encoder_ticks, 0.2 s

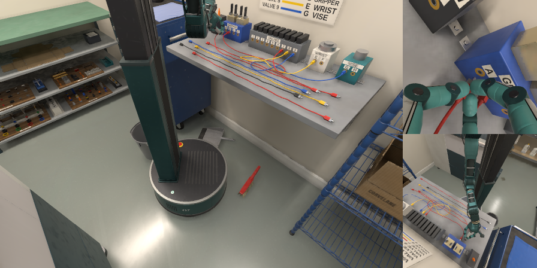R joints -82 12 89 12 -60 83, 209 512 936, 57 51 -64, 81 -43 38, 4, tips 0 -10 148, 8 5 152, -11 6 150. Torso joints 789. Base. Camera 162 -794 1391, -5 69 -72, 100 4 -3
1120,2184,3060,2186,1362,2987,4,0,-10,148,8,5,152,-11,6,150,789,0,0,2048

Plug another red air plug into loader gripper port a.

1135,2200,3042,2202,1357,2973,10,0,10,135,9,5,152,19,-10,125,789,0,0,2048
